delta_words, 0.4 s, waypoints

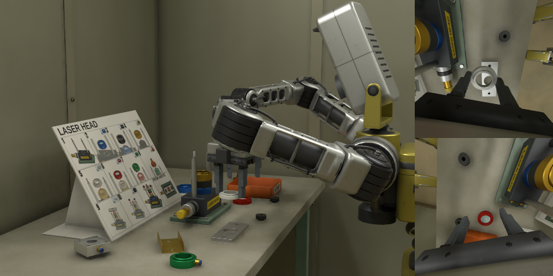R 102 342 1655, 0 100 0, -99 0 -13, 68. L 57 348 1465, 0 100 0, 83 1 -56, 55. Base. Camera 441, 0 14 99, 100 0 0

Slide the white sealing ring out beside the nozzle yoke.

R left 32 up 42 near 86 cw 23 L left 22 down 33 near 107 cw 18 close 10 B500500500
